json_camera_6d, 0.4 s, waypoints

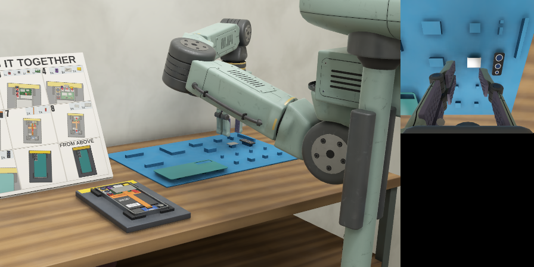R 81 -17 1677, -3 97 25, 80 -13 58, 39. Base. Camera 477, 3 -97 -26
{"arm": {"position": [0.081, -0.017, 1.677], "rotation": [-0.596, -0.216, 0.773, 0.803, -0.129, 0.582], "gripper": 0.039}, "base": [0.000, 0.000, 0.000]}

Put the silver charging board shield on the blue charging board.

{"arm": {"position": [0.087, -0.006, 1.693], "rotation": [-0.603, -0.224, 0.766, 0.797, -0.129, 0.590], "gripper": 0.039}, "base": [0.000, 0.000, 0.000]}
